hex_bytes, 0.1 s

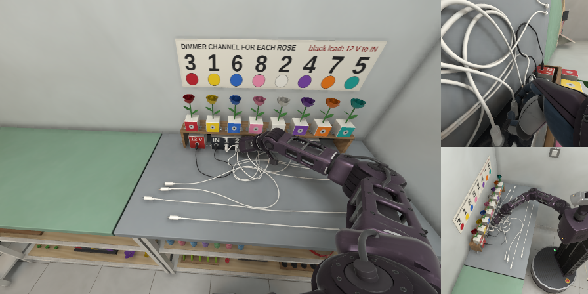R 117 516 544, 18 69 70, -98 21 4, 6, tips 15 26 91, 15 53 92, 6 36 60, -8 34 52, -18 33 48. Base. Camera 543, 0 68 73, 100 0 0

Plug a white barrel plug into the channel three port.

800800800800800800DBD8068157FC7FF80C7FF800800800800800800800800800800800800
